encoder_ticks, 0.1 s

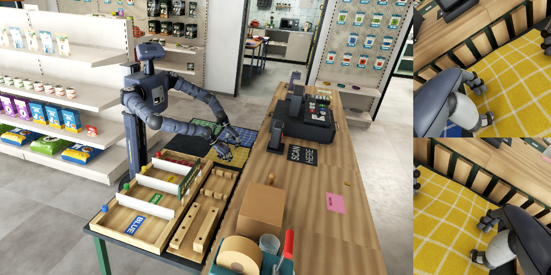R joints 84 28 -105 77 58 -40 67, 678 -86 16, 2 19 -98, 99 10 4, 40, tips 15 20 125, 24 74 126, 6 75 125, -10 40 66, -21 39 59. L joints 62 27 -72 84 35 -65 68, 657 82 16, 5 -18 -98, -99 -10 -4, 40, tips 15 -20 124, 23 -75 125, 6 -75 125, -10 -40 66, -21 -39 59. Torso joints 633. Base. Camera 1179 -1388 929, -38 79 -49, 88 46 5
3008,2362,850,2921,2706,1597,2806,40,15,20,125,24,74,126,6,75,125,-10,40,66,-21,39,59,2757,2353,1230,3003,2443,1313,2824,40,15,-20,124,23,-75,125,6,-75,125,-10,-40,66,-21,-39,59,633,0,0,2048

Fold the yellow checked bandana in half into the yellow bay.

3003,2359,848,2915,2704,1600,2805,30,15,24,124,24,68,126,6,70,125,-10,40,65,-21,39,59,2755,2351,1229,2997,2443,1316,2823,21,15,-23,124,23,-71,125,6,-70,125,-10,-40,66,-21,-39,59,633,0,0,2048
